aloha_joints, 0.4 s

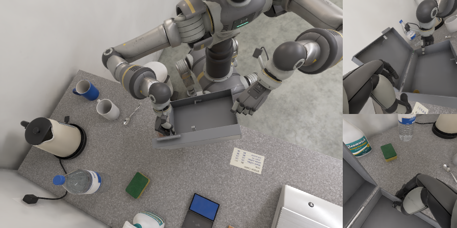R joints 139 101 -110 131 72 -91 145, 471 -423 1060, 57 37 -74, -14 -84 -53, 0, tips 13 32 104, 18 43 106, 4 46 106, -10 46 101, -23 43 92. L joints 112 9 -67 95 86 -70 18, 520 -178 1205, 5 -13 -99, -32 94 -14, 22, tips 14 -15 90, 13 -64 92, 5 -36 62, -8 -34 56, -18 -33 50. Torso joints 216. Camera 710 -380 1861, -37 -2 -93, 36 92 -16
[1.954, 0.157, -1.164, 1.660, 1.492, -1.230, 0.307, 0.28, 0.014, -0.015, 0.090, 0.013, -0.064, 0.092, 0.005, -0.036, 0.062, -0.008, -0.034, 0.056, -0.018, -0.033, 0.050, 2.434, 1.770, -1.928, 2.278, 1.255, -1.586, 2.524, 0.00, 0.013, 0.032, 0.104, 0.018, 0.043, 0.106, 0.004, 0.046, 0.106, -0.010, 0.046, 0.101, -0.023, 0.043, 0.092, 0.216]

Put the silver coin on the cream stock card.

[1.952, 0.160, -1.164, 1.663, 1.492, -1.229, 0.308, 0.28, 0.014, -0.015, 0.090, 0.013, -0.064, 0.092, 0.005, -0.036, 0.063, -0.008, -0.034, 0.055, -0.018, -0.033, 0.050, 2.411, 1.666, -1.911, 2.243, 1.284, -1.713, 2.535, 0.00, 0.020, 0.069, 0.082, 0.015, 0.021, 0.092, 0.005, 0.028, 0.096, -0.010, 0.044, 0.101, -0.021, 0.036, 0.089, 0.216]
